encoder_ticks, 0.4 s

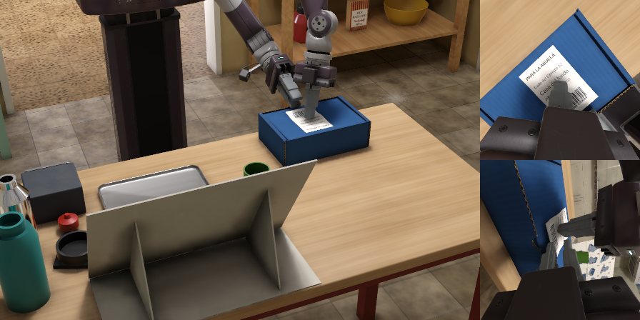R joints -57 81 25 39 72 -54 -126, 535 223 99, 94 3 -34, 34 2 94, 14. L joints 12 64 15 65 39 29 -96, 601 232 90, 26 -26 -93, -77 -63 -4, 0. Torso joints 787. Base. Camera 2003 -511 963, -78 31 -54, 38 93 -2
1401,2970,2329,2495,2872,1432,613,14,2181,2774,2215,2793,2491,2382,953,0,787,0,0,2048

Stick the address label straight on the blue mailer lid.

1373,2808,2488,2592,2841,1387,714,14,2182,2730,2261,2789,2488,2383,956,0,786,0,0,2048
